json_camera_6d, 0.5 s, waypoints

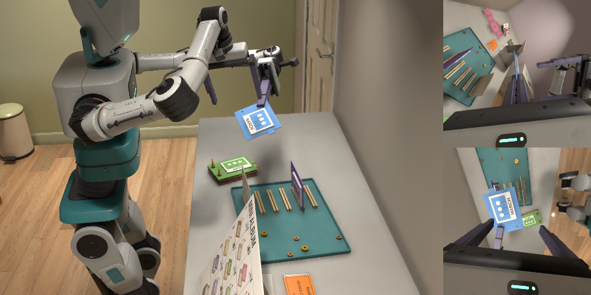R 44 -151 1447, 26 74 62, -95 9 29, 128. L 124 -132 1513, -22 71 -67, -30 -70 -64, 1. Base. Camera 1761, -6 -87 -49
{"right": {"position": [0.044, -0.151, 1.447], "rotation": [-0.154, 0.667, -0.729, -0.954, 0.092, 0.286], "gripper": 0.128}, "left": {"position": [0.124, -0.132, 1.513], "rotation": [0.929, -0.059, -0.364, -0.297, -0.705, -0.644], "gripper": 0.001}, "base": [0.000, 0.000, 0.000]}

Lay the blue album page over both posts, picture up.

{"right": {"position": [0.080, -0.138, 1.444], "rotation": [0.169, 0.618, -0.768, -0.943, 0.327, 0.055], "gripper": 0.128}, "left": {"position": [0.125, -0.132, 1.514], "rotation": [0.930, -0.060, -0.364, -0.297, -0.705, -0.644], "gripper": 0.000}, "base": [0.000, 0.000, 0.000]}
